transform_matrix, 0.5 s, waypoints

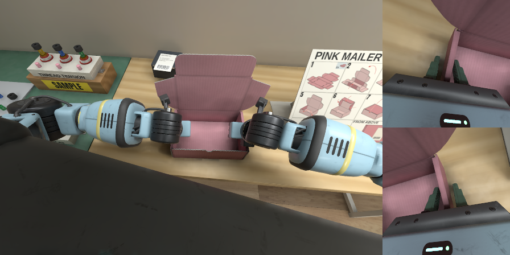R 497 -70 27, 49 11 -86, 19 -98 -2, 32. L 446 156 24, 49 13 -86, 25 -97 -1, 32. Base. Head 16 58. Camera 167 18 526, 51 14 -85, 27 -96 0
right matrix: 0.849 0.185 0.494 0.497 0.149 -0.982 0.112 -0.070 0.506 -0.022 -0.862 0.027; gripper: 0.032
left matrix: 0.837 0.248 0.487 0.446 0.211 -0.969 0.130 0.156 0.504 -0.006 -0.864 0.024; gripper: 0.032
base: 0.000 0.000 0.000
head: 0.271 1.014

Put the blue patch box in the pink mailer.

right matrix: 0.912 0.186 0.365 0.457 0.167 -0.982 0.084 -0.095 0.374 -0.016 -0.927 0.119
left matrix: 0.892 0.247 0.377 0.405 0.226 -0.969 0.100 0.158 0.390 -0.004 -0.921 0.116
